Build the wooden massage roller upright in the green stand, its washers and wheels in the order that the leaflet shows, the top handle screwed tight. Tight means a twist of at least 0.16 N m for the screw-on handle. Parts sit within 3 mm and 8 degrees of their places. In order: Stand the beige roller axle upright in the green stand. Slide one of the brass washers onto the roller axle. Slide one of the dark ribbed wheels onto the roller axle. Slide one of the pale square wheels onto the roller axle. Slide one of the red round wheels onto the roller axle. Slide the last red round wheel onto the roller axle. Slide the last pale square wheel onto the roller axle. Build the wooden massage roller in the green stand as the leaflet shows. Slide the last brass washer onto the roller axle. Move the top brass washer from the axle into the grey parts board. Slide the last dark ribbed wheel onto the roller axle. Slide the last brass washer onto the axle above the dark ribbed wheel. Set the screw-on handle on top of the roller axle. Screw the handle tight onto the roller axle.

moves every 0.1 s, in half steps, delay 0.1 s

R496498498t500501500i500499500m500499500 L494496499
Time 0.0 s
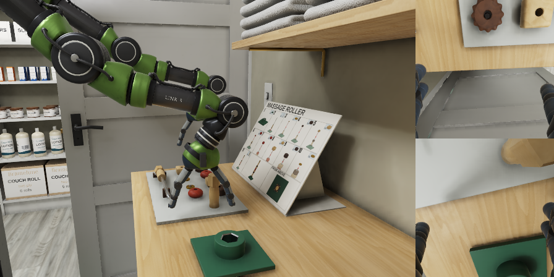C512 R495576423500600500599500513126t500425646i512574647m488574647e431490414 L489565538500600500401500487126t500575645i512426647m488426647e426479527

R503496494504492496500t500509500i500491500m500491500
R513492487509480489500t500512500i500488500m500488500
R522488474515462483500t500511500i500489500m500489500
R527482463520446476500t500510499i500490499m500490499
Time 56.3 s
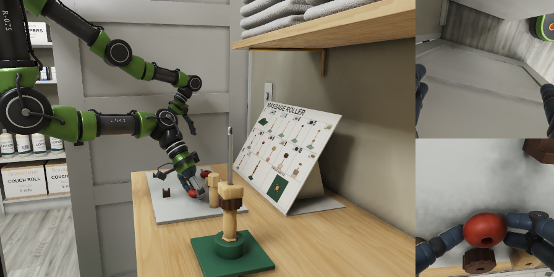C512 R490588460529593524456490589039t500471629i512528630m488526631e396517414 L465565581500600500411500454126t500575645i512426647m488426647e410479549

Rt500505498
hold
Rt500503499
R496500499
hold
Rt500504499m500497499
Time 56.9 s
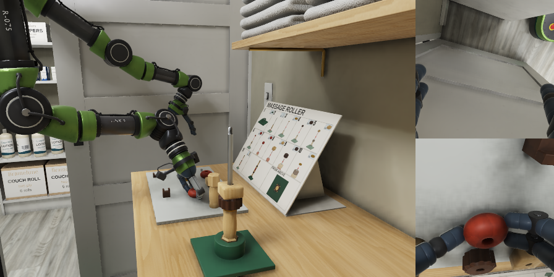C512 R490588460529593524456490589037t500472629i512527630m488526630e396517414 L465565581500600500411500454126t500575645i512426647m488426647e410479549

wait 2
R498484499i500496499
R498468499t500505498
R500440500m500497499
R499418498
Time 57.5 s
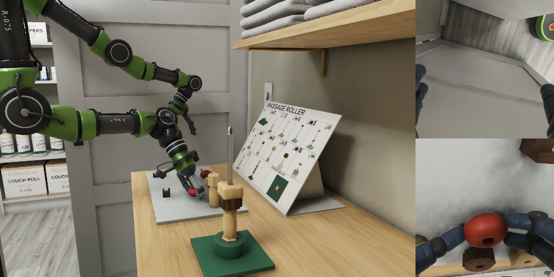C512 R490586460529593524456490589037t500472629i512527630m488526630e396517414 L466565581500600500411500454126t500575645i512426647m488426647e410479549

R503390488m500496499
R507372473
R514364450
R520368427
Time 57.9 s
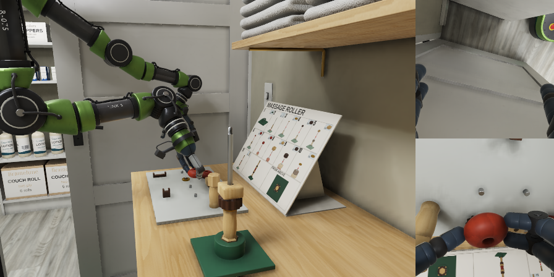C512 R490569458529593524456490589037t500473629i512527631m488526630e394517412 L465565581500600500411500454126t500575645i512426647m488426647e410479549

R525376407500498500500
R528382398
R531384394
R531388392
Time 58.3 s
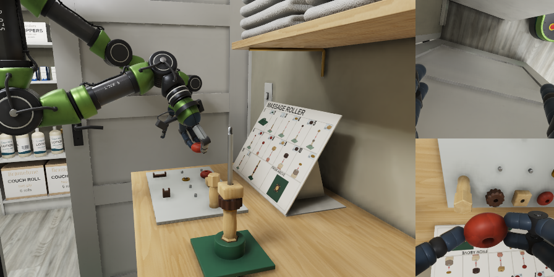C512 R495547444528593525455490589037t500473629i512527631m488526630e394517413 L465565581500600500411500454126t500575645i512426647m488426647e410479549

R531392394498498499500
R528400396
R528412398
R527426400
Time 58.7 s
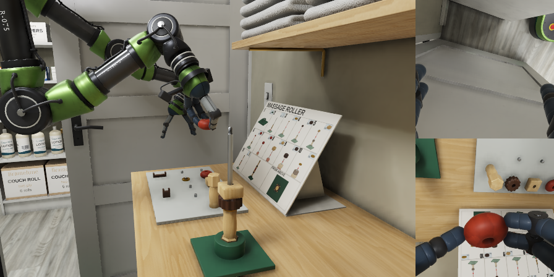C512 R500528426528593525454490588037t500473629i512527631m488526630e402516415 L466565581500600500411500454126t500575645i512426647m488426647e410479549

R528444398
R528458398500498500500
R528474396
R527484400
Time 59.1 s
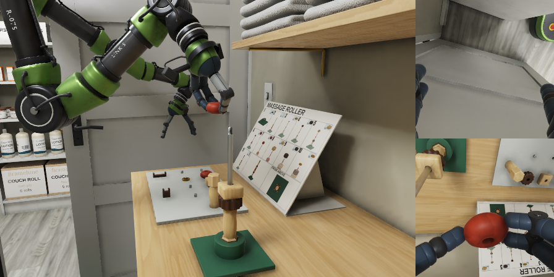C512 R505517408528593525453490588037t500473629i512527631m488526630e412515413 L466565581500600500411500454126t500575645i512426647m488426647e410479549

R524494411
R520500427498500499500
R511502453
hold
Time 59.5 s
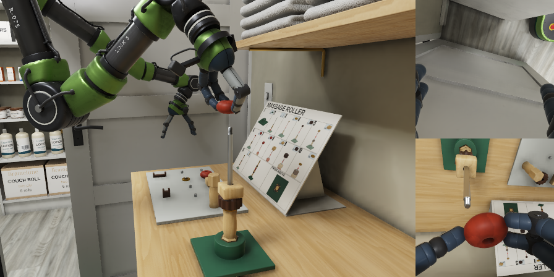C512 R510516392527593526453489587037t500473629i512527631m488526630e419514408 L466565580500600500411500454126t500575645i512426647m488426647e410479549

hold
hold
hold
hold
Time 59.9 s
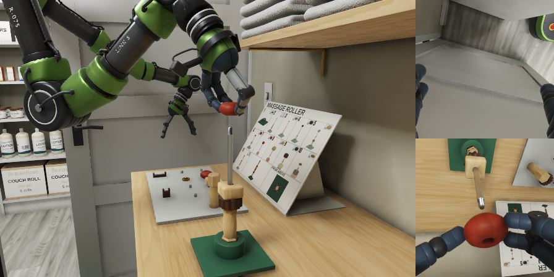C512 R511516389527593525453490588037t500473629i512527631m488526630e420513408 L466565581500600500411500454126t500575645i512426647m488426647e410479549

R496508499504498499500
R496518499507498498500
R496528499507498498500
R496532499
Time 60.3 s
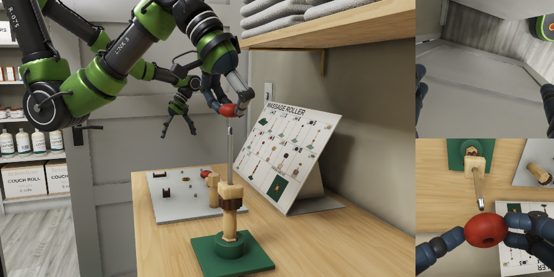C512 R511517389528592527452489587037t500473629i512527631m488526630e419514408 L466565581500600500411500454126t500575645i512426647m488426647e410479549

R498532499
R498534499
R498538501
R496542501
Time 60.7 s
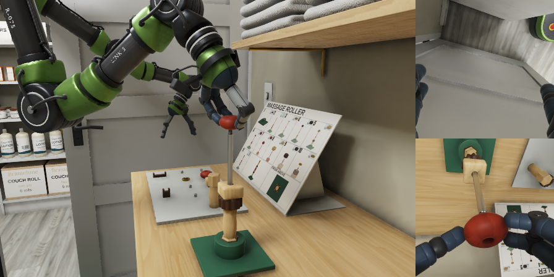C512 R511523389528592529452487587037t500473629i512527631m488526630e415514408 L466565581500600500411500454126t500575645i512426647m488426647e410479549

R496550501
R496562499
R498568499
R498572499
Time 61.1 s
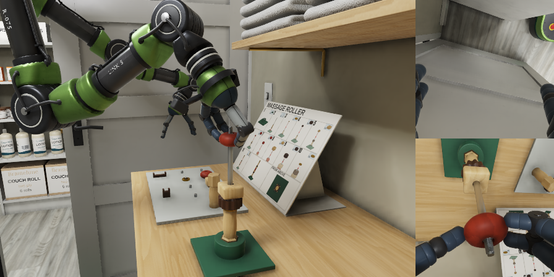C512 R511532389528592529452487587037t500473629i512527631m488526630e411515409 L466565581500600500411500454126t500575645i512426647m488426647e410479549

R498572501
R496570501t500504499m500496498
R496558501
R496544499
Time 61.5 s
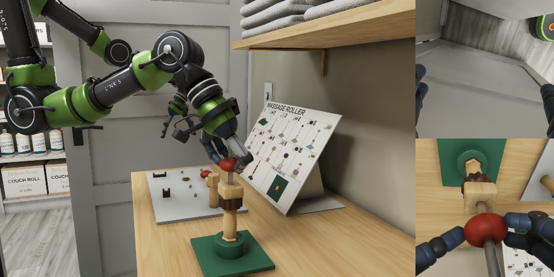C512 R511545389528592529451487587037t500473629i512527631m488526630e407516411 L466565581500600500411500454126t500575645i512426647m488426647e410479549

R498524499
hold
hold
hold
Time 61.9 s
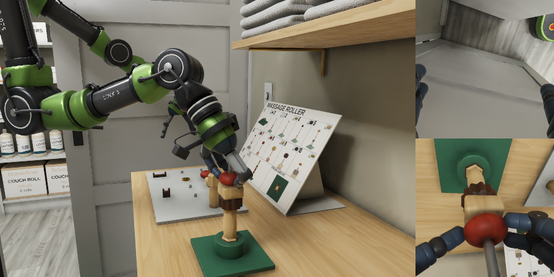C512 R511551389528592529452488587037t500473629i512527630m488526630e405516411 L465565581500600500411500454126t500575645i512426647m488426647e410479549

Rt500502499i500498499m500498499
R498498499t500501500i500499500m500500501
R498496499t500498500i500502500m500502500
R494492498t500497500i500503500m500503500
R480484490t500496500i500504500m500504500
R461474485t500495503i500505503m500505503
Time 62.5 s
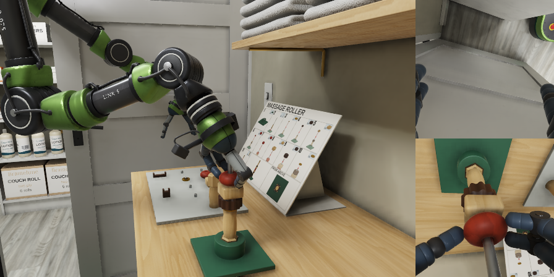C512 R511550389528592529452488587042t500470629i512529630m488528630e405516411 L466565581500600500411500454126t500575645i512426647m488426647e410479549

R437462489500498500500m500505503
R420460503500494500500i500502502m500503502
R422478549500488500500
R436500597499482502500
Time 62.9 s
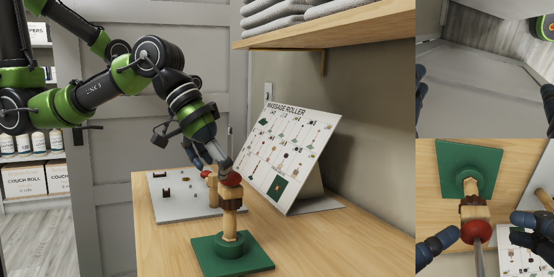C512 R500544388528592529450488586051t500466632i512534633m488533633e399517413 L466565580500600500411500454126t500575645i512426647m488426647e410479549

R449518633498478501500
R458526648498474501500
R462528654498474499500
R470530656500474500500
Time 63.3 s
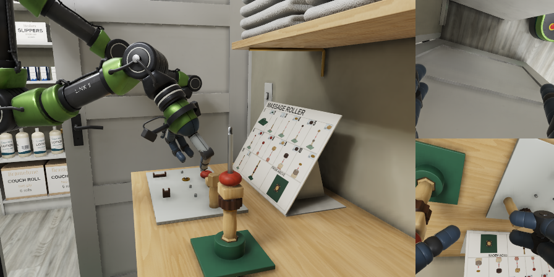C512 R491547411523592531439489579051t500465632i512534633m488533633e386516415 L465565581500600500411500454126t500575645i512426647m488426647e411478549

R478532656500474500500
R488534658500474500500
R498534659500474500500
R508534660500474500500
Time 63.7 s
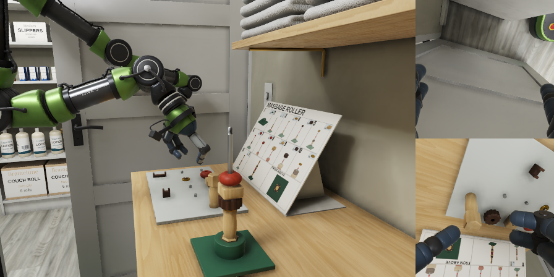C512 R488553438518593533428490568051t500465632i512534633m488533633e382516411 L465565581500600500411500454126t500575645i512426647m488426647e411479549

R517536658500474500500
R522536657500476500500
R526536658500476500500
R529536655500476500500
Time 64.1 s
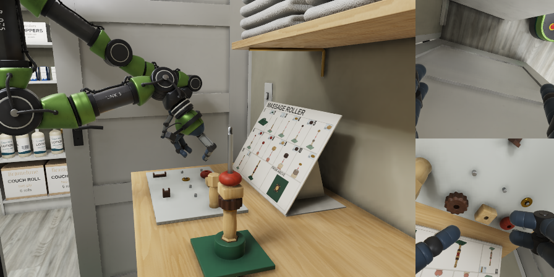C512 R491560466513593534418491557051t500465632i512534633m488533633e393517412 L466565581500600500411500454126t500575645i512426647m488426647e411478549

R527540644500478500500
R524544625500480500500
R516550593502486501500
R510550561
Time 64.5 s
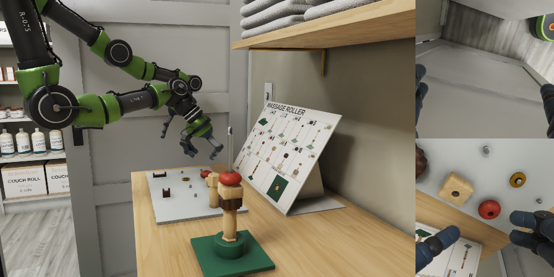C512 R495567490508594534412491546051t500465632i512534633m488533633e407516422 L466565581500600500411500454126t500575645i512426647m488426647e410479549

R506534531
R503516511
hold
hold
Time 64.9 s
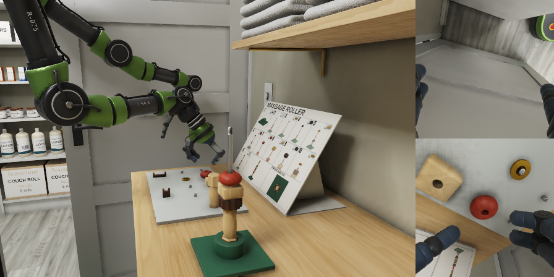C512 R496573496507593535411490544051t500465632i512534633m488533633e411514427 L466565581500600500411500454126t500575645i512426647m488426647e410479549

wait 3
R501498498
hold
hold
R499498498
hold
hold
R500518506t500500499i500499499m500500499
